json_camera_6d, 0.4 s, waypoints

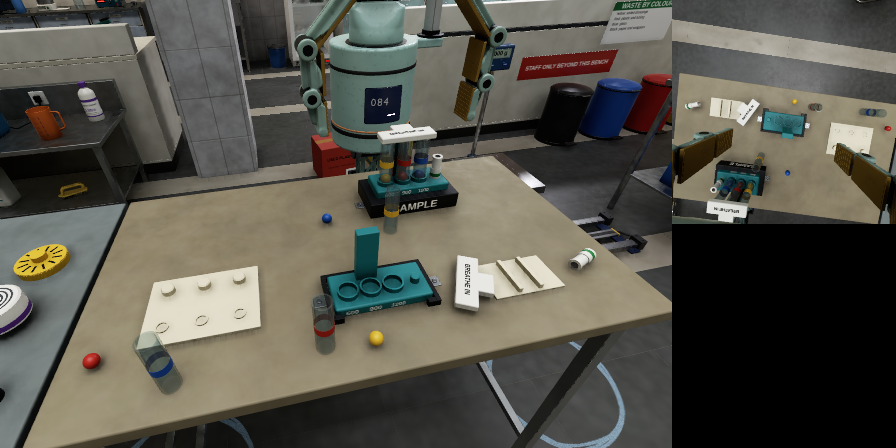R 75 -126 448, 2 79 61, -98 15 -15, 176. Base. Camera 1369, -2 -79 -61
{"arm": {"position": [0.075, -0.126, 0.448], "rotation": [0.212, 0.597, -0.774, -0.977, 0.146, -0.155], "gripper": 0.176}, "base": [0.000, 0.000, 0.000]}

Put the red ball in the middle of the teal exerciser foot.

{"arm": {"position": [0.075, -0.126, 0.448], "rotation": [0.212, 0.597, -0.774, -0.977, 0.149, -0.152], "gripper": 0.176}, "base": [-0.001, -0.093, 0.000]}
